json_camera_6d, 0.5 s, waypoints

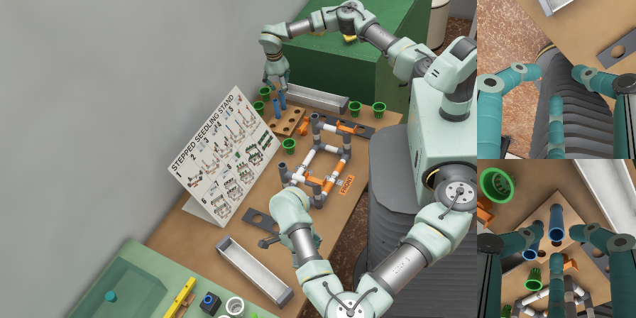R 164 -282 1776, 20 63 75, 96 1 -27, 34, tips 0 -25 146, 22 13 146, -22 13 146. L 172 259 1240, 22 63 75, -70 -43 57, 40, tips 0 28 146, 24 -14 147, -24 -14 147. Base. Camera 1329, -20 -63 -75
{"right": {"position": [0.164, -0.282, 1.776], "rotation": [0.180, -0.777, 0.603, 0.963, 0.014, -0.270], "gripper": 0.034, "thumb": [0.000, -0.025, 0.146], "index": [0.022, 0.013, 0.146], "middle": [-0.022, 0.013, 0.146]}, "left": {"position": [0.172, 0.259, 1.240], "rotation": [-0.675, 0.651, -0.345, -0.703, -0.429, 0.567], "gripper": 0.040, "thumb": [0.000, 0.028, 0.146], "index": [0.024, -0.014, 0.147], "middle": [-0.024, -0.014, 0.147]}, "base": [0.000, 0.000, 0.000]}

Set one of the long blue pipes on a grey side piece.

{"right": {"position": [0.170, -0.263, 1.800], "rotation": [0.181, -0.776, 0.604, 0.964, 0.017, -0.267], "gripper": 0.034, "thumb": [0.000, -0.025, 0.146], "index": [0.021, 0.012, 0.146], "middle": [-0.021, 0.012, 0.146]}, "left": {"position": [0.172, 0.259, 1.240], "rotation": [-0.673, 0.656, -0.343, -0.704, -0.426, 0.568], "gripper": 0.040, "thumb": [0.000, 0.027, 0.146], "index": [0.024, -0.014, 0.147], "middle": [-0.024, -0.015, 0.147]}, "base": [0.000, 0.000, 0.000]}
